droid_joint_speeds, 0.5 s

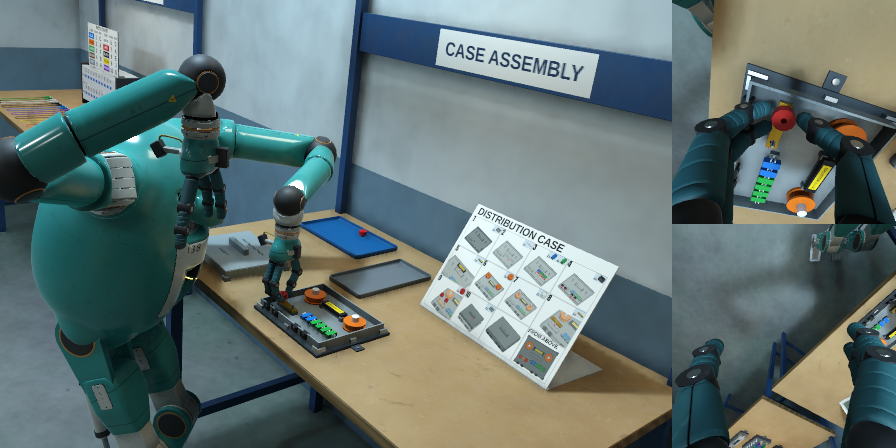R joints 119 110 -70 113 122 -115 -53, 298 -400 381, 1 0 -100, 0 100 0, 126, tips 0 -75 146, 12 74 147, -12 74 147. L joints 88 46 -80 124 -101 83 160, 336 68 49, 0 0 -100, 45 89 0, 26, tips 0 22 146, 12 -21 147, -12 -20 147. Torso joints 468. Base. Camera 678 -1378 780, -15 93 -34, 98 19 9

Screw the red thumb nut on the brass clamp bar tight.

[0.00, 0.00, 0.00, 0.00, 0.00, 0.00, 0.00, 0.00, 0.000, 0.000, 0.000, 0.000, 0.000, 0.000, 0.000, 0.000, 0.000, 0.00, 0.00, 0.00, 0.00, 0.00, 0.00, 0.01, 0.97, 0.000, -0.012, -0.002, 0.000, 0.014, -0.002, 0.000, 0.015, 0.000, 0.000, 0.000, 0.000, 0.000]
